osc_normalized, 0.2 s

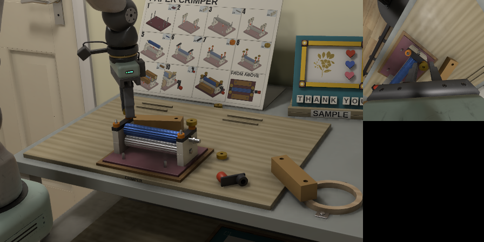R 419 -86 111, 0 0 -100, 71 71 0, 30. Camera -659 -831 611, 81 45 -38, 47 -88 -5

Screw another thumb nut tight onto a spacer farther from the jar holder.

[-0.001, 0.000, 0.000, -0.008, -0.013, 0.670, 0.45]
